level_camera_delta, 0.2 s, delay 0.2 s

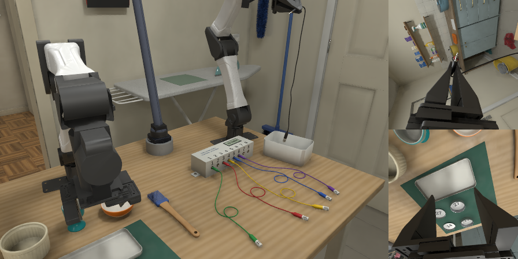R -189 377 485, 3 100 4, 89 -4 46, 75. L 283 7 867, 64 31 -70, 13 86 50, 7. Camera 494, 0 39 92, 100 0 0

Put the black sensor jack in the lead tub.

R500500500 L510499546502481500493
